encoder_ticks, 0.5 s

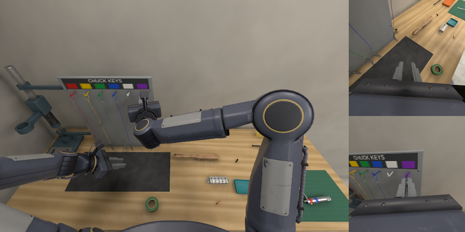R joints -22 42 37 103 50 -62 112, 540 132 422, 95 26 -18, 26 -97 0, 5. L joints 59 20 31 127 37 29 58, 390 242 177, 40 -57 -72, -82 -57 0, 20. Torso joints 574. Base. Head 0 44. Camera 55 2 792, 72 0 -69, 0 -100 0
1794,2529,2465,3216,2617,1343,3320,5,2720,2271,2397,3492,2472,2379,2707,20,574,0,0,2048,2049,2544

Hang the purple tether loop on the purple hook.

1793,2617,2405,3262,2355,1195,3497,0,2720,2270,2397,3492,2472,2379,2706,20,574,0,0,2048,2049,2543
